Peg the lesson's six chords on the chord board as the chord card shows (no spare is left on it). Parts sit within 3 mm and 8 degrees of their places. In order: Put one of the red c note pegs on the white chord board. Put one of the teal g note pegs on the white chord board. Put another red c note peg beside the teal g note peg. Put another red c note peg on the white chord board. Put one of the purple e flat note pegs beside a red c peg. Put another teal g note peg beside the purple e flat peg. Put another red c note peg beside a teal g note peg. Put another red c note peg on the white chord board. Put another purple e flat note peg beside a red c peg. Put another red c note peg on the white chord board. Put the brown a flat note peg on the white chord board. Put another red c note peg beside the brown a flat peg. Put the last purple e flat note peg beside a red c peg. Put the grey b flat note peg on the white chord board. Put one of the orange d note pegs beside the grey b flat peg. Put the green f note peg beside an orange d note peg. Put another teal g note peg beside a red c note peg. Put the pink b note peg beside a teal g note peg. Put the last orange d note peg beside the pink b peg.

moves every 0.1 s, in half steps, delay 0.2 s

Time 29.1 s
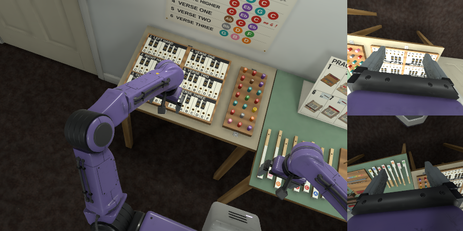C566 R600746303500600500408500538094e643685231 L512764376500600500408500539094e463677315

hold
B500500502
B500500507
B500500515
B501500523
L496500501 B501500531
B501500538
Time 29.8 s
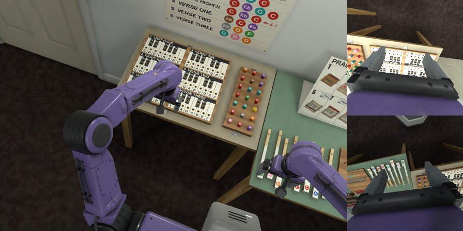C566 R598746305500600500407500536094e643685235 L509764375500600500407500536094e460677313

R499500502 B501500545
L498500499 B501500551
B501500557
B501500563
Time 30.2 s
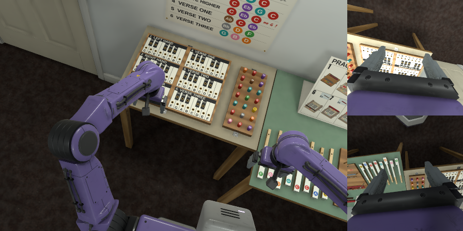C566 R590746313500600500403500526094e641685250 L492764373500600500403500526094e450677305

B501500569
R498500500 B501500574
L498500498 B502500578
B502500582
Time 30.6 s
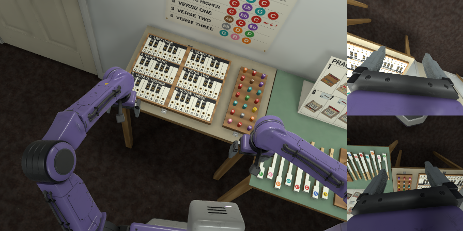C566 R573746324500600500400500508094e635685272 L467764365500600500400500508094e437677290

B502500585
B502500588
R498498498 B502500589
B502500591
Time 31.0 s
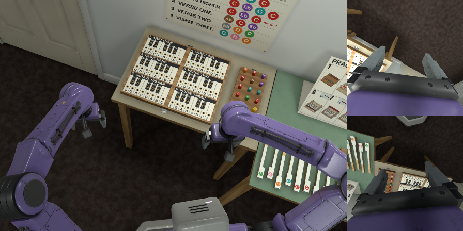C566 R550746334500600500401500485094e622685298 L437764349500600500401500485094e425677269

B502500591
B502500591
B502500590
B502500589
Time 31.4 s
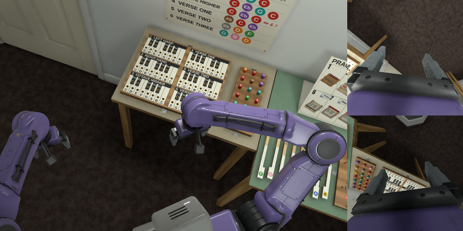C566 R523746338500600500408500460094e602685321 L410764324500600500408500460094e419677244

B502500587
B502500584
B502500580
B501500576
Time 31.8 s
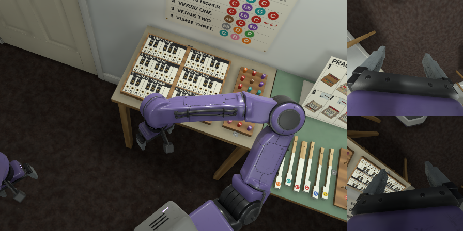C566 R494746334500600500423500437094e577685338 L389764290500600500422500437094e419677218

B501500571
R503500500 B501500566
B502500560
B501500555
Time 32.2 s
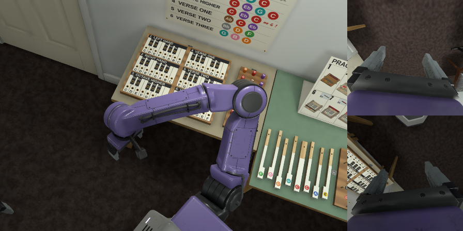C566 R473746326500600500437500422094e555685347 L380764262500600500437500422094e423677198

L499498503 B501500548
B501500541
L501498502 B501500533
B501500526
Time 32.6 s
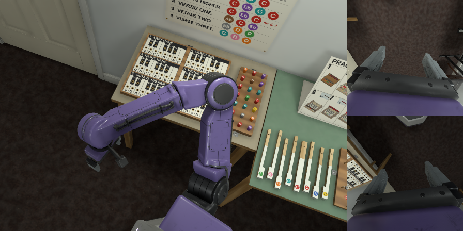C566 R462746319500600500447500415094e538685350 L377764244500600500447500415094e429677184

R501500502 B501500519
L501500502 B500500511
R503500503 L502500504 B501500503
B505500493
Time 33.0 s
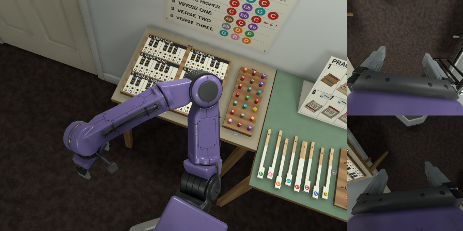C566 R455746315500600500454500411094e531685351 L376764233500600500453500412094e432677179

R503500501 B511500483
B518500472
R495502504 L495502504 B526499462
L495502504 B533499453
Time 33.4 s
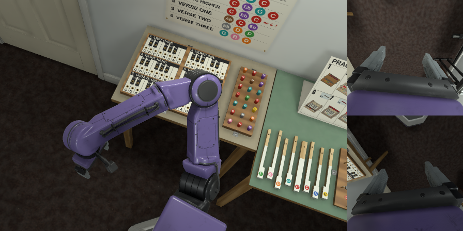C566 R456746318500600500451500413094e533685353 L374764239500600500451500413094e426677185

R498502505 B539498445
L500500504 B544498438
L500500504 B549497429
R502500503 B552496424
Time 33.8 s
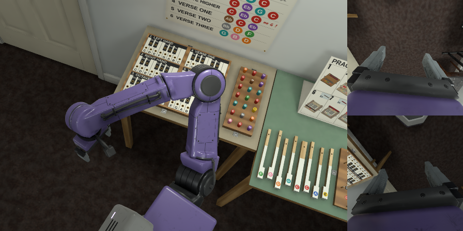C566 R457746336500600500438500422094e538685358 L363764271500600500438500422094e407677208

B556496419
B558496417
B560495415
L501500501 B560495412
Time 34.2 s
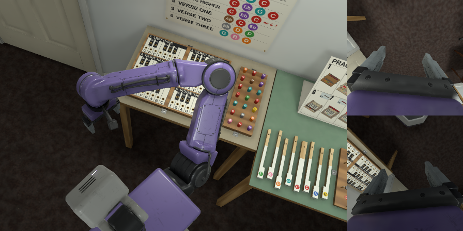C566 R462746358500600500424500435094e547685364 L357764312500600500424500435094e386677247

B561495414
B560495416
B558495417
B554496422
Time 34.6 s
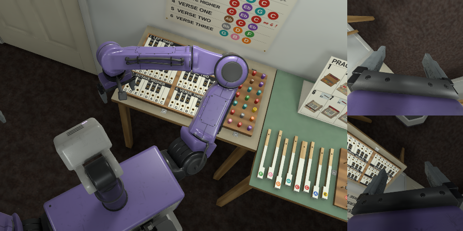C566 R476746386500600500409500458094e558685368 L363764371500600500409500459094e374677294

B551496428
B547497434
B542497441
B535498450
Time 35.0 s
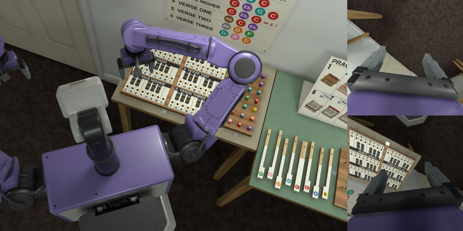C566 R492746404500600500402500478094e568685369 L378764413500600500402500479094e372677335

R499500498 L499498496 B529498458
B523498468
B516499477
L497498495 B509499488
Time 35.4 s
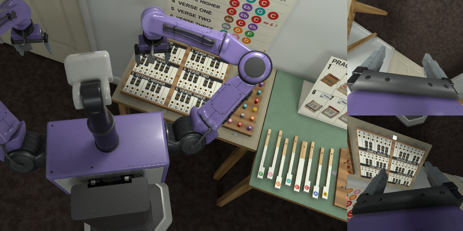C566 R502746413500600500401500490094e574685369 L390764435500600500400500490094e376677360

R496498497
hold
hold
hold
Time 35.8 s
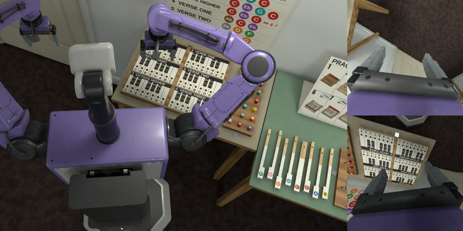C566 R504746415500600500400500493094e574685370 L393764440500600500400500493094e376677364

hold
hold
hold
hold
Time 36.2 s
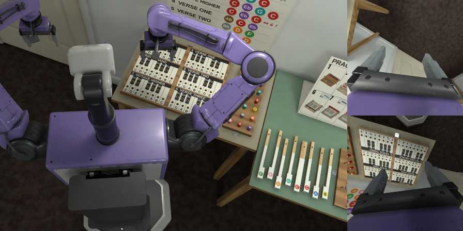C566 R504746415500600500400500493094e575685369 L393764440500600500400500493094e376677364

B500500500 E498500
E482500
E452499
E417499
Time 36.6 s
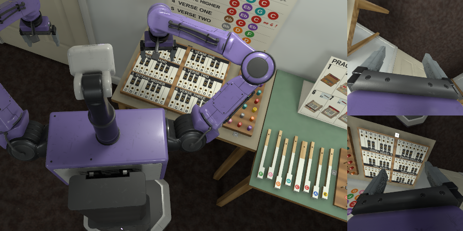C566 R504746415500600500400500493094e575685369 L393764440500600500400500493094e376677364

E389499
E377499
E384498
E411499
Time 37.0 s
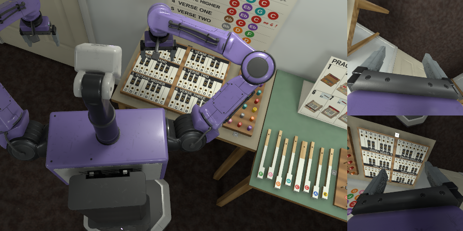C566 R504746415500600500400500493094e575685369 L393764440500600500400500493094e376677364

hold
hold
hold
hold
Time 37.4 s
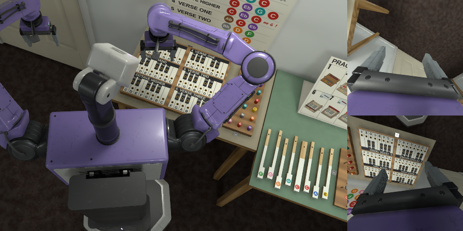C566 R504746415500600500400500493094e575685369 L393764440500600500400500493094e376677364

hold
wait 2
R515502505499500503460
R531504508500502504460
R557510516499504510460
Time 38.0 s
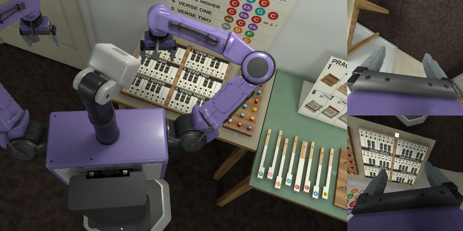C566 R504746415500600500400500493094e575685369 L393764440500600500400500493094e376677364

R578516519500506514468
R597528521498506520500e582588462
R608536521501504523500e587610454
R614544522500504526500e583624447
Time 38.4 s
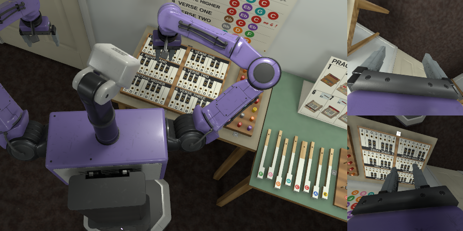C566 R516749418492600500400492496029e585694364 L393764440500600500400500493094e376677364

R615550524499504529500e570630443
R612554526501504531500e554632444
R610554527502504532500e539626446
R609556530503504531500
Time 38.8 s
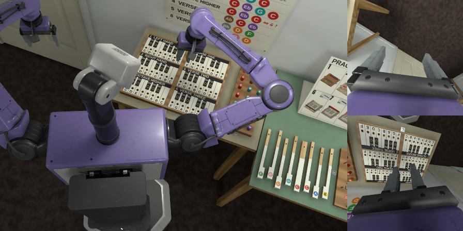C566 R533755421477597500403477498029e598717355 L393764440500600500400500493094e376677364

R612556530505506530500
R610558532507506529500
R609560533507508529500
R604566533508506528500
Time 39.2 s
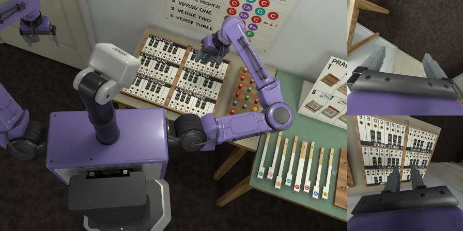C566 R552765427458591503409458499029e602734346 L393764440500600500400500493094e376677364

R601572535510508527500
R596576538513508525500
R595578541517510523500
R598578542518514517500
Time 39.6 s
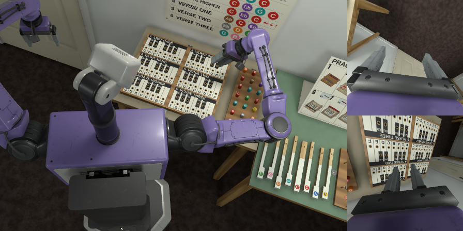C566 R570776432443582509418443500029e602738344 L393764440500600500400500493094e376677364

R603574539521518510500
R613566532518522503500
R622556524516524495500
R631544516507526486500
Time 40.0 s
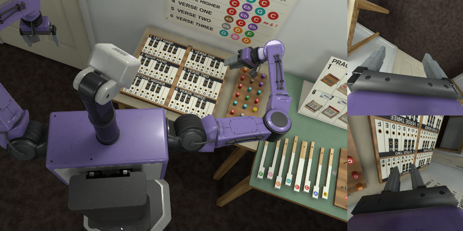C566 R589791439436573524425434501029e602735347 L393764440500600500400500493094e376677364

R631538511499526479500
R612534509486524474500
R586530509478520469500
R560528512472514468500
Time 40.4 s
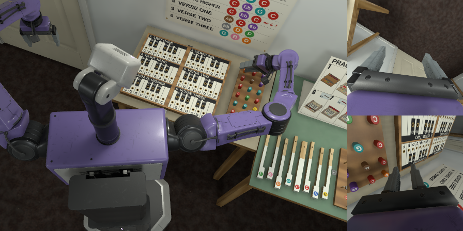C566 R608798441445577533421440509029e600729354 L393764440500600500400500493094e376677364

R543526511471510466500
R532526513470508464500
R525524513471508462500
R522524512472506461500
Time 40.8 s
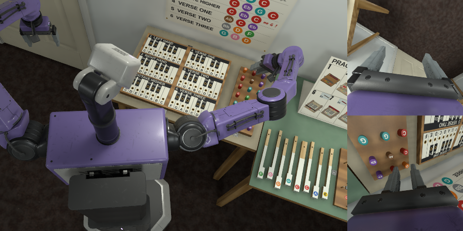C566 R619803442463590523413458524029e596724365 L393764440500600500400500493094e376677364

R520520513474504462500
R516516514477504465500
R513512513482502469500
R509508511488502474500
